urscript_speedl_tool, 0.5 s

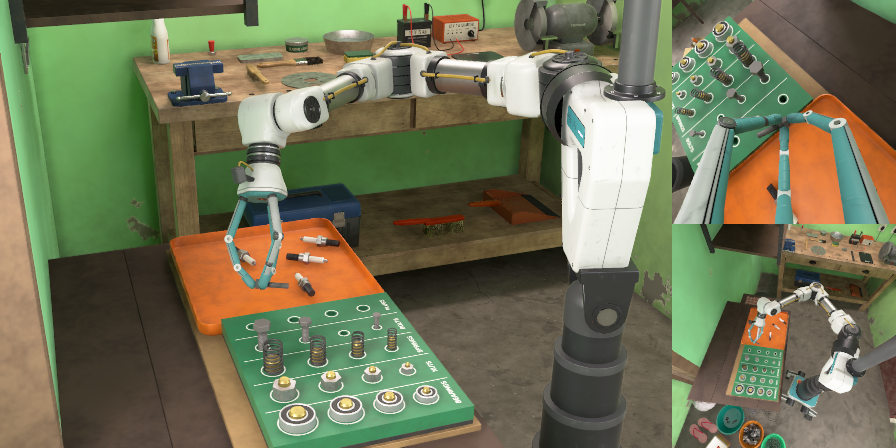R -134 727 1361, -2 83 -56, -58 45 68, 8, tips 0 -9 199, 9 5 199, -9 6 199. Base. Camera 825, 0 41 91, 100 1 0

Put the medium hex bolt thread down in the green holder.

speedl(in_tool([-0.028, -0.076, 0.007, 0.25, 0.28, -0.60]), a=5)
rq_move(255)
set_thumb([0.000, 0.000, 0.000])
set_index([0.000, 0.000, 0.000])
set_middle([0.000, 0.000, 0.000])
set_base([0.000, 0.000, 0.000])
